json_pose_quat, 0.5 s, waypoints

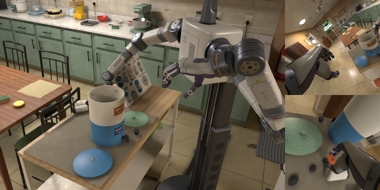R 451 -381 867, 1 0 -100, 17 99 0, 31, tips 15 23 124, 24 68 125, 6 71 125, -10 41 62, -21 40 56. L 394 428 1432, 30 -28 -91, -66 63 -41, 50, tips 15 -14 125, 21 -79 125, 4 -79 125, -13 -80 121, -27 -82 110. Base. Camera 707 1023 1776, -28 -83 -49, -95 31 3
{"right": {"position": [0.451, -0.381, 0.867], "rotation": [0.004, 0.086, 0.996, -0.001], "gripper": 0.031, "thumb": [0.015, 0.023, 0.124], "index": [0.024, 0.068, 0.125], "middle": [0.006, 0.071, 0.125], "ring": [-0.010, 0.041, 0.062], "little": [-0.021, 0.040, 0.056]}, "left": {"position": [0.394, 0.428, 1.432], "rotation": [0.084, -0.385, 0.899, -0.193], "gripper": 0.050, "thumb": [0.015, -0.014, 0.125], "index": [0.021, -0.079, 0.125], "middle": [0.004, -0.079, 0.125], "ring": [-0.013, -0.080, 0.121], "little": [-0.027, -0.082, 0.110]}, "base": [0.000, 0.000, 0.000]}

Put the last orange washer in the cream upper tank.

{"right": {"position": [0.472, -0.384, 0.981], "rotation": [0.002, -0.117, 0.993, -0.002], "gripper": 0.015, "thumb": [0.015, 0.028, 0.124], "index": [0.024, 0.064, 0.125], "middle": [0.007, 0.069, 0.124], "ring": [-0.010, 0.041, 0.060], "little": [-0.021, 0.040, 0.054]}, "left": {"position": [0.394, 0.429, 1.432], "ring": [-0.013, -0.080, 0.122]}}
